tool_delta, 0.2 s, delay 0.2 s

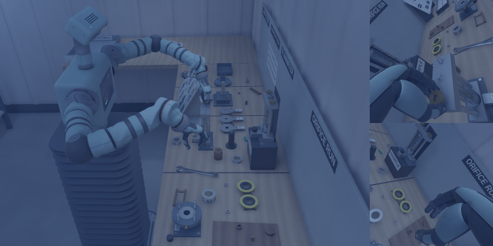R 2 767 981, 0 100 1, 96 0 29, 31, tips 13 18 104, 20 61 105, 5 61 106. L 68 922 1544, 0 100 1, -51 -1 86, 18, tips 14 -22 104, 20 -54 106, 4 -52 106. Base. Camera 1148, -2 56 83, 100 4 0

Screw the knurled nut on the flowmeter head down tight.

R500500500500500500501t500500500i500500501m500500500 L500501501500500597485t499488497i498510497m500511495 B500500500
